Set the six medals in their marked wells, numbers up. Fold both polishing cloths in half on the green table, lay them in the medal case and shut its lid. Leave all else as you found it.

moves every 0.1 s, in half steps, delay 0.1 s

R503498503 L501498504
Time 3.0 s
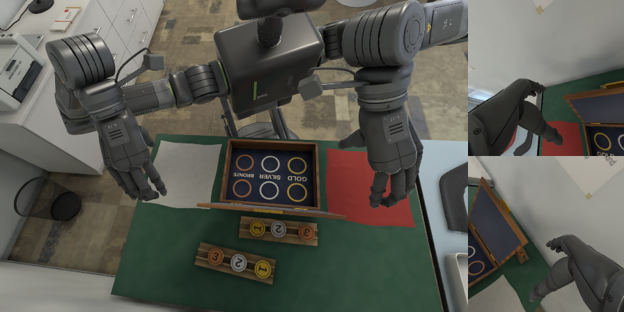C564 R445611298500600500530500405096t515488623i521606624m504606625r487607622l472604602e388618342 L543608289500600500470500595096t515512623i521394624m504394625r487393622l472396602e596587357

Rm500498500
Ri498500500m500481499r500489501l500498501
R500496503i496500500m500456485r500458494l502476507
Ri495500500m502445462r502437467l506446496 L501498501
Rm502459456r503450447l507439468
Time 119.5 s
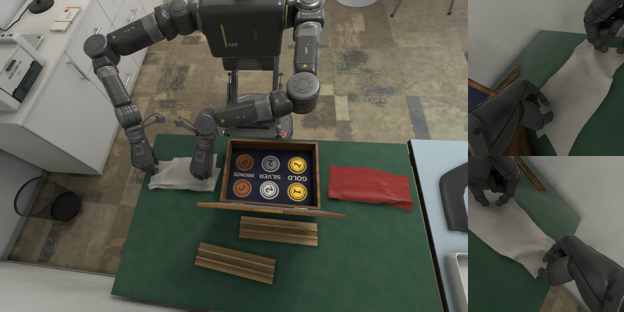C564 R400706341500600500514500401005t515532624i516561625m506544574r490540566l479539560e359647434 L447706333500600500536500593004t515467624i516439624m506456574r490460565l478461559e534648368

R501500501 L501502501t500497500i500502500m500500499r500500499l500500499
Lt501493498i501506498m500500497r500500497l500500497
R503500503 L501500501t500501500i500500501m500500501r500500501l501500500
Lm500500502r500500502
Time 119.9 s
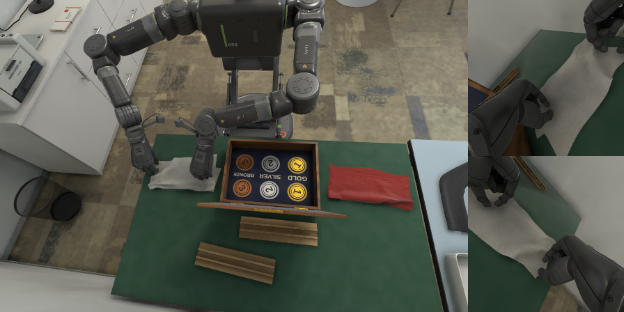C564 R400707341500600500514500401005t515532624i516561625m506544574r490540566l479539560e360647434 L447707333500600500536500593000t516462623i516443624m506456572r490460564l478461558e534649369

Lm500500502r500500502l500500502
hold
L503498500
R504498502t501500500 L506500492
R507498504 L509500483i499500500
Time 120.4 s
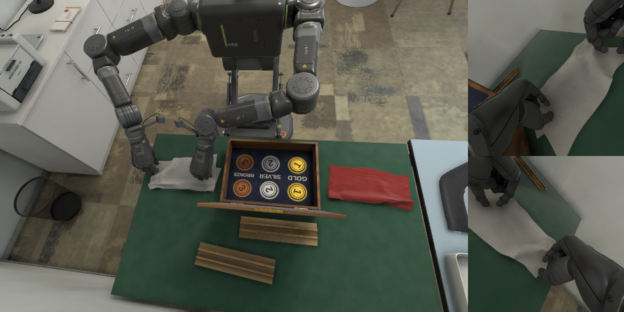C564 R400707341500600500514500401005t515532624i515561625m506544574r490540566l479539560e359647434 L446707332500600500536500593005t515467624i516439626m506456574r490460566l478461560e534649369

R508498506 L509500480i499499500
R507498504 L509500480
R507498504 L509500480
R507500504 L510500479i499497500
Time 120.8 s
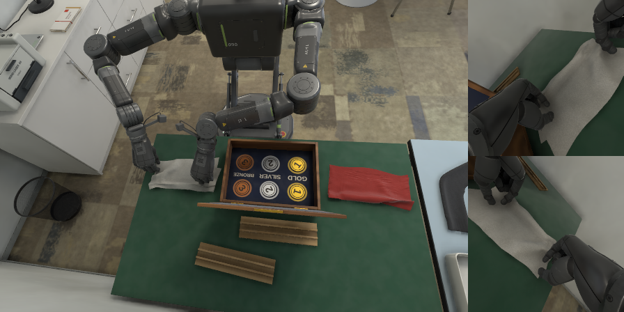C564 R401707342500600500514500401005t515532624i515561625m506544574r490540566l479539560e359647434 L448707329500600500536500593004t515467624i516441625m506456574r490460566l478461560e535649369

R507500504 L510500479
R507498504 L509498480i499496500
R508498506 L508498479i499496501
R508498506i500501501 L508500479t500499500i500499500
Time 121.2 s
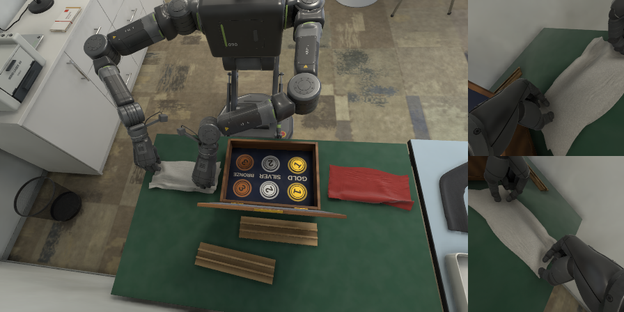C564 R402707343500600500514500401004t515533624i515561625m506544574r490540566l479539560e359647434 L449707324500600500536500593005t515468624i516439625m506456574r490460566l478461560e535649368

R507500504 L509500480t500494499i500505499m500500498r500500499l501500499
R506498503 L507498485t500490498i501508498m500500497r500500497l501500497
L507498490m500500497
L503498497t500495498m500500497r500500497l501500497
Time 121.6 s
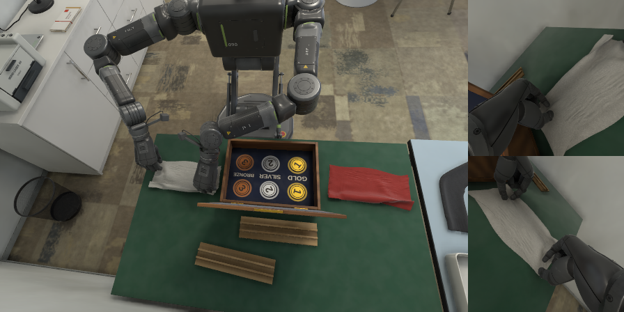C564 R403707343500600500514500401004t515533624i516562626m506544574r490540566l479539560e359647435 L450707320500600500536500593000t516463623i516443624m506456572r490460565l479461558e535650369

Ri500500499 Lt500499500i500500501m500500497r500500497l501500497
Lt500501500i500499501m500500497
Rt500497500i499501499 Lt500502501i500498501r500500498
R501484499t500491500i499507500 L501490501t499505501i499494501r500499500l500499500
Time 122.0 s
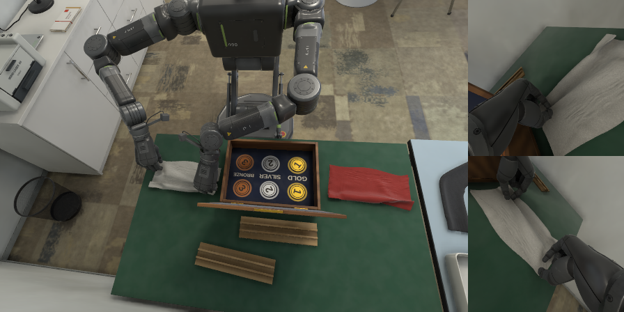C564 R403707343500600500514500401004t515533624i516561625m506544574r490540566l479539560e359647435 L451707319500600500536500593000t516461623i517445624m506456569r490460561l479461555e535650369

R502464493t500483500i499513501 L501480501t499513501i498486501m500500502r500500502l500500502
R501454472t500484500i500514501 L501466499t499519501i498481501m500500505l500499504
R498458449t500491500 L502458496t500517500i499484500m500500505r500500502l500500503
R498466428t500498500 L500456489i500491500m500501503r500500502l500500503
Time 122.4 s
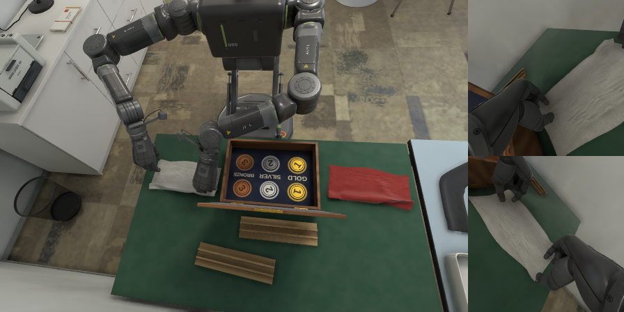C564 R403701341500600500514500401024t515519624i515572626m506544574r490540566l479539560e360646433 L451704319500600500536500593013t515473624i515432625m507456570r490460562l479461556e535648368

R496470415 L499460484m500500502r500500502
R498476425 L500470486r500500502
R500482448 L500476492r500500502
R499486473 L502484496
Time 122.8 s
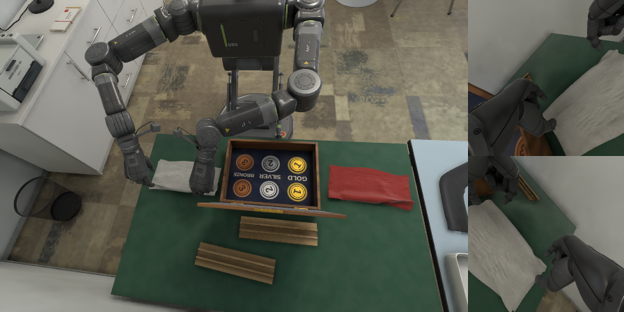C564 R402696325501600501515500401029t515516624i515577626m506544574r490540566l479539560e366646420 L450696316500600500536500593028t515483624i515424625m507457574r490460565l479461559e534645368

R500492492
L501498501
hold
hold
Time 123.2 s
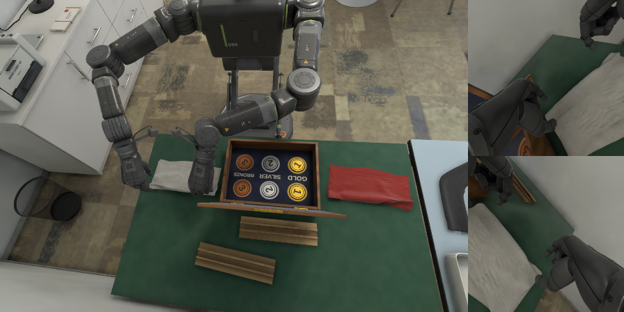C564 R402695321500600500514500401028t515516624i515577626m506544574r490540566l479539560e368646418 L450694315500600500536500593028t515483624i515424625m507456574r490460566l479461559e533644368

hold
R504516499497504500500e501502499 L504514493497506503500
R504534496494508500500 L506530483494510503500
R504548493493510501500 L508546479494510503500
R504548496494508500500 L506548480494510503500e501526501
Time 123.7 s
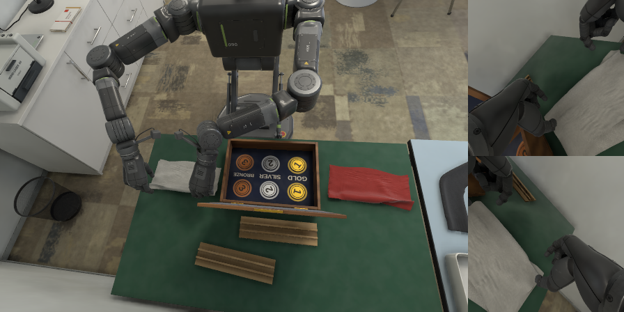C564 R402698320500600498512498401028t515516624i515577626m506544574r490540566l479539560e368646418 L450698313499600498539502592028t515483624i515424625m507456574r490460566l479461559e534646368

R504538504 L506542492e501520501
R504518513497502500500 L504524504499502501500
R505504523 L504510521
R506500533 L508502531
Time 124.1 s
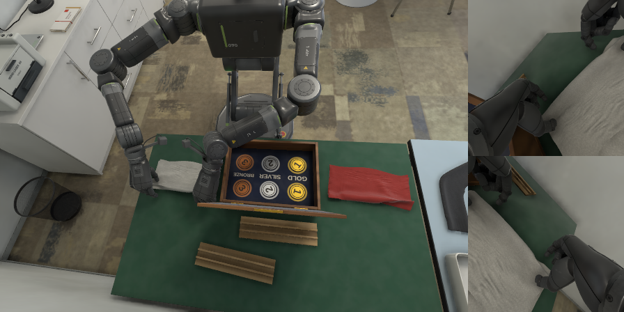C564 R402707320500600495508495400028t515517624i515577626m506544574r490540566l479539560e368650418 L451706311498600496544504590028t515483624i515424625m507456574r490460566l479461559e535650369

R506500533 L508502534t500502501
R506500530 L508502531
L505502520t501504501
R503500509 L504502510t501506501
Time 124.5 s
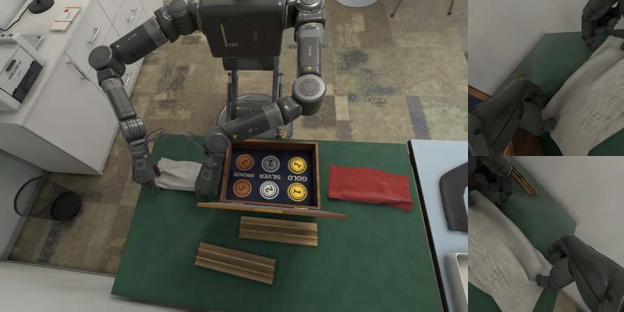C564 R403707326500600495508495400027t515518624i515577626m506544574r490540566l479539560e365650423 L452706317497600496544505590025t514479624i515424625m507456574r490460566l479461559e539651368

Rt500497501
Lt501507501
Rt500501501i500496500 Lt501501501i500503500
Rt500504500i499494500 Lt500497500i500505500
Rt500505500 Lt500496500
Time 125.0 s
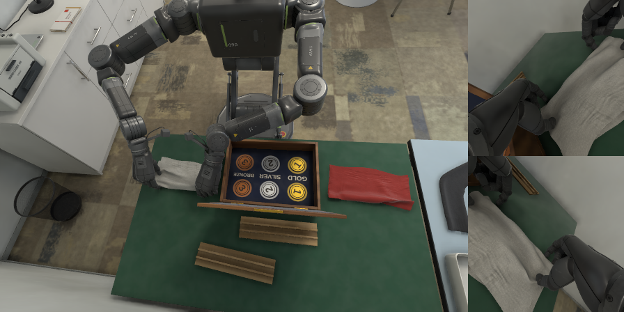C564 R404707327500600495508495400025t515520625i515576626m506544574r490540566l479539560e365650423 L452706317498600496544505590025t515480624i515424625m507456574r490460566l479461559e539651368

Rt501505500i500494500 Lt500496500i500505500
Rt500505500i500493500 Li500505500
Rt500506500i500493500 Lt501496500i500505500
R501500499500500500500t500507499i500493499 Lt501495500i500505500
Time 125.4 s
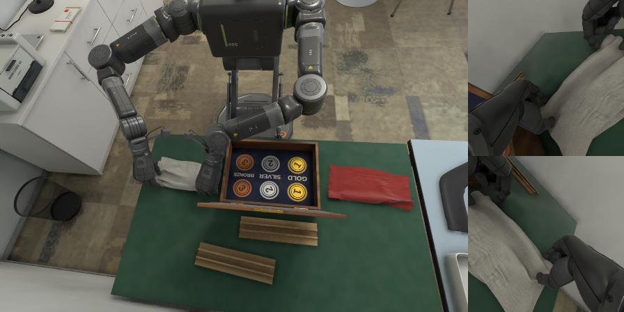C564 R404707328500600495508495400019t515522625i515569626m506543574r490540566l479539560e365650423 L452706318498600496544504590019t514478624i515430625m507456574r490460566l479461559e539651368

Rt501507499i501493499 Li500505500
Rt501507500i501494500 Lt501494500i500505500
Lt500499500i500505500
Rt500505500i500495500 Lt501499499i501505500
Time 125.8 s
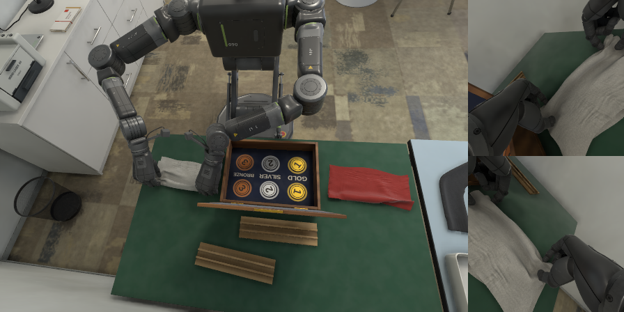C564 R404707327500600496508496400009t515528625i516561625m506543574r490540566l479539560e365650423 L452706318498600496544504590015t514477625i515436625m507456574r490460566l479461559e539651368

Rt500507499i500494500 Li501505500
Rt500508499i500494500 Li501505500
Ri501494499 Li500505500
Rt500506500i501493499 Lt500499500i500505500
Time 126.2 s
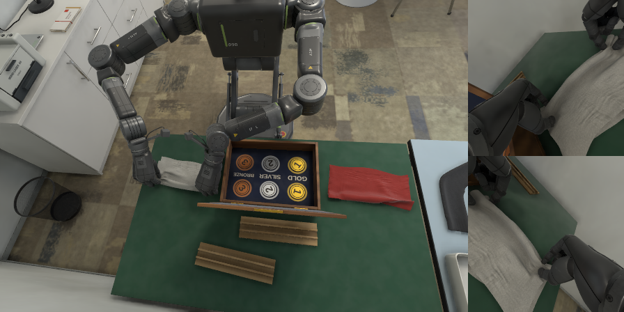C564 R404707327500600496508496400001t515533625i516555626m506543574r490540566l479539560e365650423 L452707318498600496544504590013t515477624i516442626m507456574r490460566l479461559e539651368

Rt500505500i501494499 Li500505500
Rt500506500 Li501506499
Rt500503499i500496499 Li501506498
Rt501511497i502491497m500500499r500500499l500500499 Lt501496500
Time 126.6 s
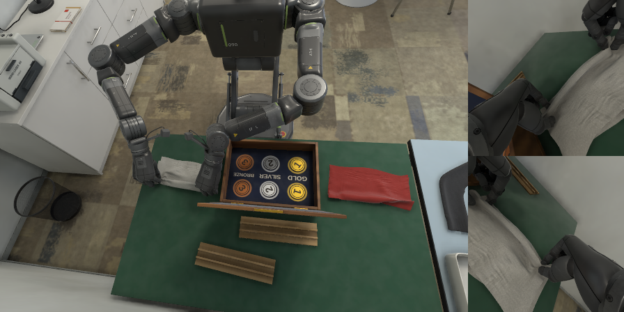C564 R404707327500600495508495400000t515536626i517552626m506543574r490540566l479539560e365650423 L452707318498600496544504590010t514477624i516448626m507456574r490460566l479461559e539651368

Rt502518494i503485494m500500497r500500497l500500497 Lt501489498i501508497m500500498r500499498l500500499
Rt502522492i504480492l501500497 Lt502483496i502512495m500500497r500500497l500500497
R503500500m500500497r500500497 Lt502483496i503513495m500500497
Rm500500497r500500497l501501497 Lt501486496i502511495m500500497r500500497
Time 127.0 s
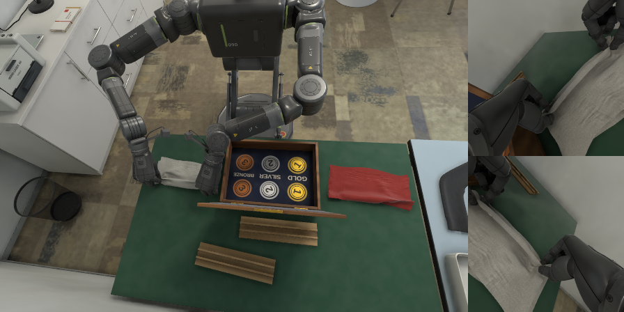C564 R403707327500600496508495400000t515537625i518552626m506543572r490540564l479539557e365650423 L452707318498600496544504590000t515471623i518456623m507456572r491460564l479461558e539651368

Rm500500497 Li502511495m500500497r500500497l501499498
R501498501m500500497r500500497l500500498 L501498501t502483495i503513493m500500497l501499498
R501488504m500500497r500500497l500500498 L501486504m500500497r500500497l501499498
R501474507m500500497l500500498 L503474509m500500497l500500498
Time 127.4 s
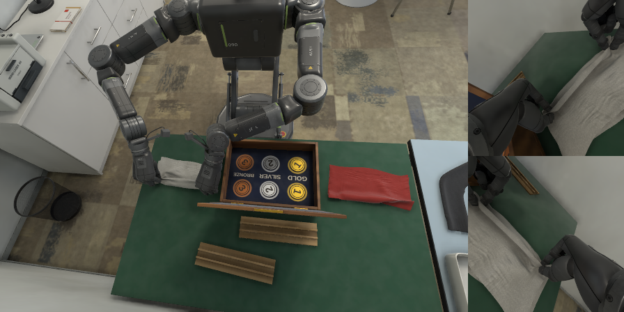C564 R404707327500600496508495400000t514537625i517551626m506544568r490540561l479540555e365650423 L452707318498600496544504590000t515470623i518456623m507456569r491460561l479460555e539651368

R503460511m500500497r500501497l500501498 L503460511m500500497r499500497l500500498
R502454514m500500497l500501498e493478510 L505454514t502484496m500500497r499499498l500500498
R504458513m500501498 L504460513l500499498
R504468510r500501499l500501499 L504470510m500499498r500499499e501478499
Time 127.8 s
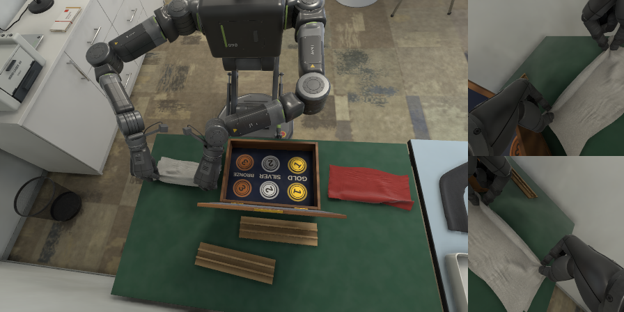C564 R404700329500600495508495400000t514537625i517551626m506544564r490541557l478541552e364647425 L452700319498600496544505590000t515469623i518455623m507456565r490460558l479459553e541648368

R503484506m500501499 L503484506r500499499l500499499
Rr499502499 Lr500499499
Lr500499499
L501498501r500498499
R501494504i503482492 L501496504i503514493
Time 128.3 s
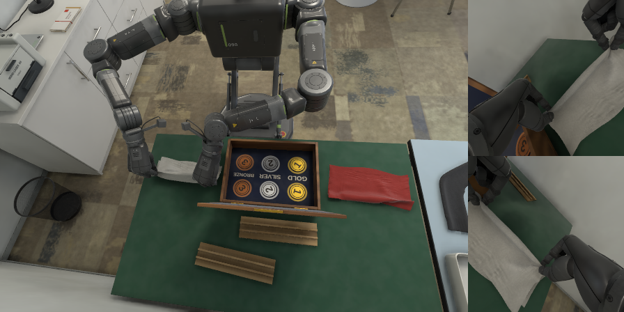C564 R404696330500600495508495400000t514537625i517551626m506545563r490543556l478542551e363645426 L453696321498600496544505590000t515468624i518455624m507455563r490458556l478458551e541645367

R504482518t502519493i503484493 L504482518t501487496i502513494
R506468536501498501500t502518494i503484494 L506466536501498499500t501489497i502511495
R510448557503496500500t501516495i501485494 L508448558503496497500
R511436572504494502500t501515495 L511434575504494499500t501489497i501510495
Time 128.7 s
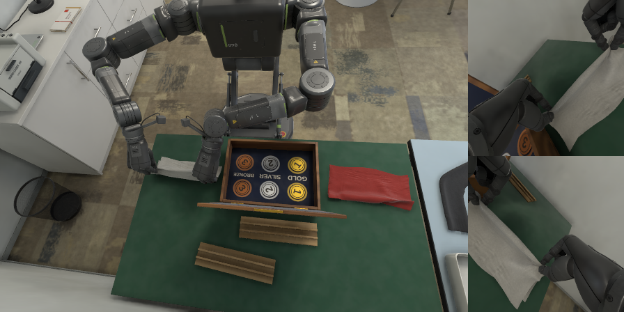C564 R404693333500600496508496400000t515537625i517552626m506545563r490543556l478542551e362644428 L453693324498600496543504590000t515468624i519455624m507455563r490457556l478458551e543643367

R511428581504494502500i503486495 L511426584504494499500t501490498i501510496
R512428585506494500500t502517495 L511428587504494499500i501509496e504452502
R512434591 L512436594503494497500
R513442595503496500500 L514444599503496497500
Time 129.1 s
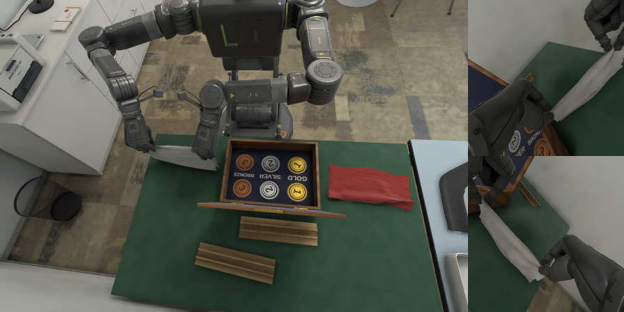C564 R406680350500600498512498401000t516537625i519551626m506545563r490543556l478542551e358640439 L455679340499600499539502592000t515468624i519454624m507455563r490457556l478458551e545635367

R514456599503496500500 L514458605
R519468598 L516470606e493474504
R531480576 L525482590i499509496e503478503
R550486549t500515495 L539486565
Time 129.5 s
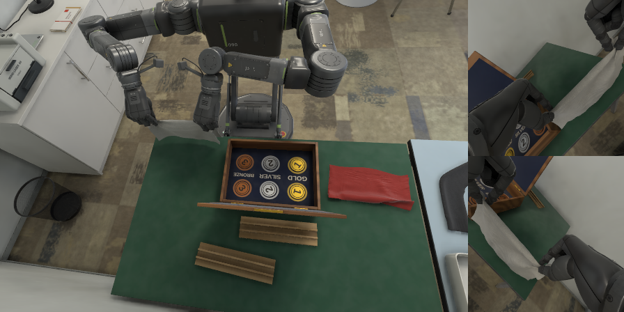C564 R409670370500600499514499401000t516537626i521551626m506545563r490543556l478542551e355638453 L458670362500600499538501593000t516468624i520454624m507455563r490457556l478458551e545628368

R576494519 L566492531
R596496497e518482411 L588496505
R611498489i498487495 L605500491
R612498487 L611498489
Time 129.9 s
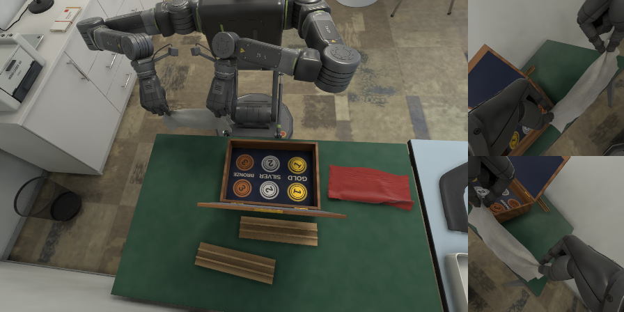C564 R423669375500600500514500401000t516537626i521551626m506545563r490543556l478542551e356636444 L470669370500600499538501593000t515468624i518454624m507455563r490457556l478458551e556627369

R613498489 L613498489
R611498489e567478379 L613498489e623510546
R611498489e578476387 L612498487
R612498487e588476395 L612498487
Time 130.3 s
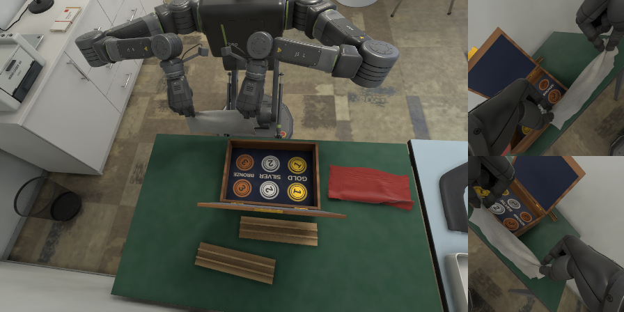C564 R446669372500600500514500401000t513537625i517552626m506545563r490543556l478542551e368632418 L494669367500600500538500593000t515468624i518454624m507455563r490457556l478458551e581630375

R612498487 L614498486
R612498487 L614498486
R606498487 L611498486
R599500483 L605500483
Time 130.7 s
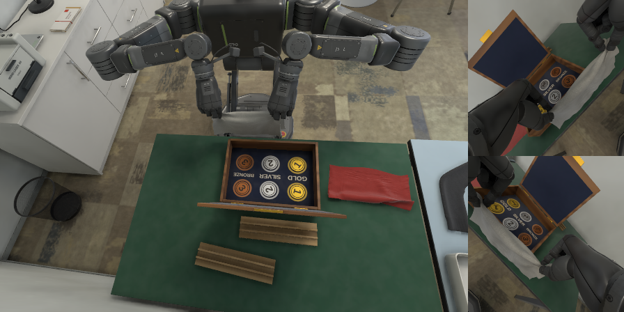C564 R470669369500600500514500401000t513537625i517552626m506545563r490543556l478542551e387628397 L517669363500600500538500593000t515468624i518454624m507455563r490457556l478458551e605634391

R574506468 L581504472500498500500
R548512452e549506476 L555510456
R516520432e520512489 L523518434
R496524421e504518496 L501522419
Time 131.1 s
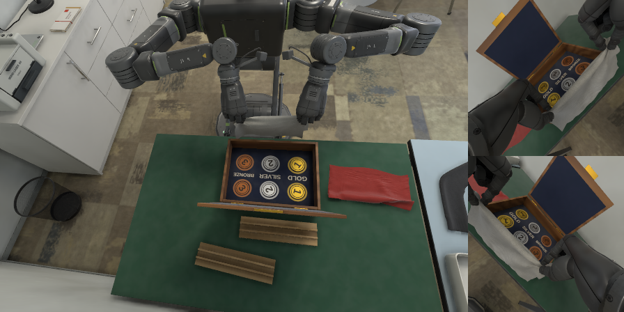C564 R487670362499600500514500401000t513537625i517552626m506545563r490543556l478542551e404628388 L536670357499600500537500593000t515468624i518454624m507455563r490457556l478458551e617637407

R488526415e500522497 L489524413
R487526416 L489526416
R489530419 L489530419
R488534423 L489534422e468510461
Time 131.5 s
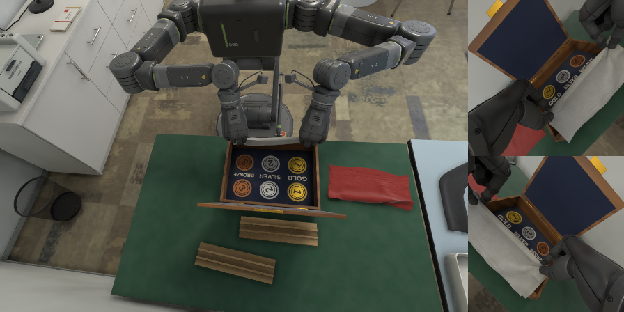C564 R486676345500600501514501401000t513537625i517552626m506545563r490543556l478542551e405632387 L535676339500600501537499593000t515468624i518454624m507455563r490457556l478458551e613640400

R489542430 L489542428e470512465
R489548439 L489548436e470518468
R490554446 L492554445e474522472
R491556453 L493556452
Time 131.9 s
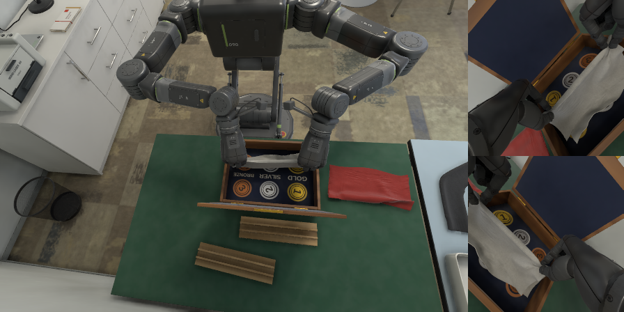C564 R484685329500600501514501401000t513537625i517552626m506545563r490543556l478542551e407638385 L533685324500600501537499593000t515468624i518454624m507455563r490457556l478458551e606643392

R494552459 L493552457
R494544462 L493546460
R494538467 L494538467
R495530474e514512498 L495528474
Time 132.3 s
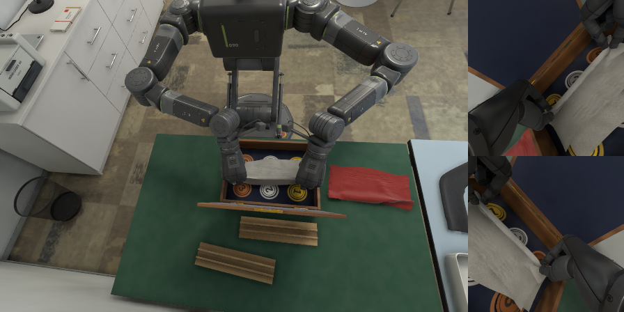C564 R483696319500600500514501401000t513537625i517552626m506545563r490543556l478542551e410644384 L532696314500600501537500593000t515468624i518454624m507455563r490457556l478458551e601647388

R496514487 L498514486
R497502497 L499504496
hold
hold
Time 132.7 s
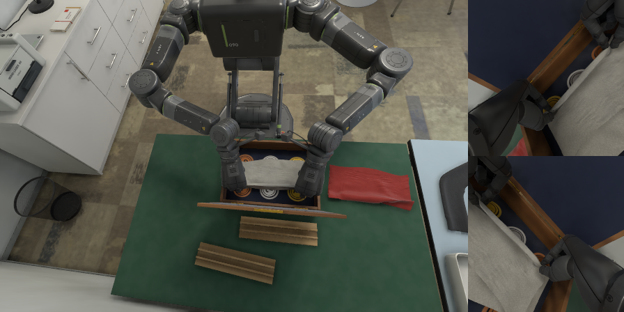C564 R482701316500600500514500401000t513537625i517552626m506545563r490543556l478542551e412646384 L532701310500600500537500593000t515468624i518454624m507455563r490457556l478458551e599649386

hold
hold
R497498503 L497496503
R494498503 L494496503
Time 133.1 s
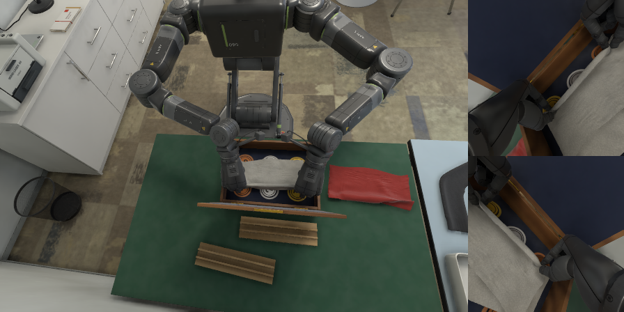C564 R482701316500600500514500401000t513537625i517552626m506545563r490543556l478542551e412646384 L531701310500600500537500593000t515468624i518454624m507455563r490457556l478458551e599649386

hold
L497496503
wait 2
R500496503t503513496i502489496m500500501 Lt501491497i501506497
R499494501t502503498i500500499m500499504r500500503l500500502 L499496501t500498499i499495501m500501504r500501504l500501501
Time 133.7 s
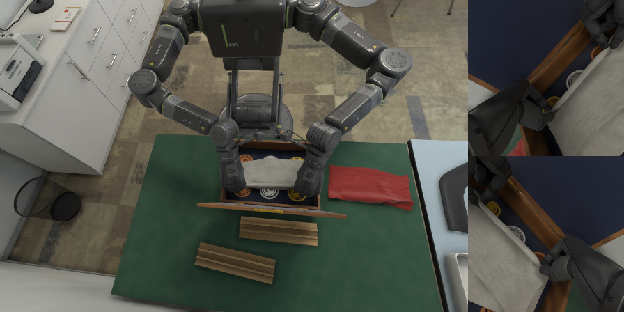C564 R482701316500600500514500401000t513537625i517552626m506545563r490543556l478542551e412646384 L531701310500600500537500593000t515468624i518454624m507455563r490457556l478458551e599649386

Rt502490499i499515500m500500506r500498508l501498506 L499494501t500507500i498479502m500500507r500503508l501502505
R499494501t501485499i498521500m500498508r500498506l501498505 Lt501511500i498475501m500501510r500502506l501502508
Rt501485500i499521499m500499508r500499503l500499503 L497494503t500511501m500502505
R500494503t500491500i499511499r500500502l500500502 Lm500501504r500500502l500501504
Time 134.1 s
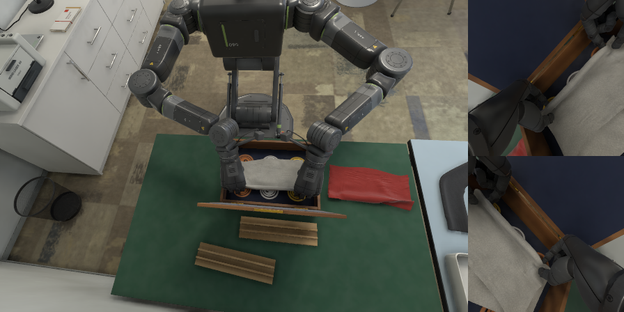C564 R482700316500600500514500401008t515530624i516562626m506544569r490541562l479540556e412646384 L531700310500600500537500593011t515473624i516437626m507456570r490459562l479460556e599649386

Rt500497500 L499494501r500500502
R497492503r500500502 L500490503r500500502
R497478503r500500502l500500501 L500476503r500500502
R498460504 L498460504
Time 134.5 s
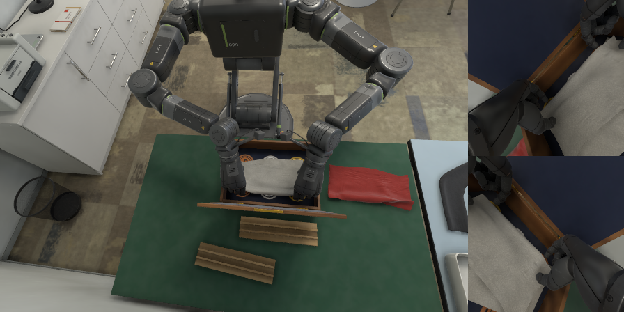C564 R482700316500600500514500401022t515521625i515573625m506543574r490541564l478540558e412646384 L531700310500600500537500593022t515479625i515428625m507457574r490459565l479461560e599649386

R500440514l501500501 L500440514
R501428527r500499501 L502428526
R502422537e491458503 L502422537
R505424543l500499501e490456504 L502424542
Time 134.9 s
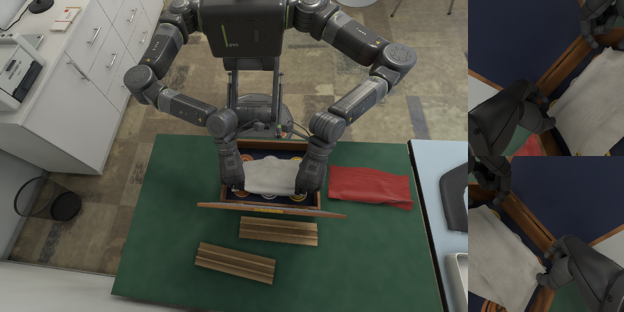C564 R482689318500600500514500401022t515521625i515573625m506543574r490541566l479540559e410640384 L531689312500600500537500593022t515479625i515428625m507457574r490460566l479461560e601645387

R502440537 L503440538e514472512
R501460527 L502458526
R498478513 L501478513
R498492504
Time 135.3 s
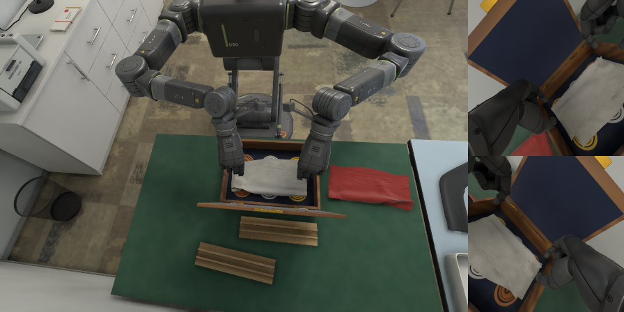C564 R483676325500600500514500401022t515521625i515573625m506543574r490540566l478539560e408633385 L532676320500600500537501593022t515479625i515428625m507457574r490460566l479461560e604639390

hold
hold
L497496503 B500501500
B500507500
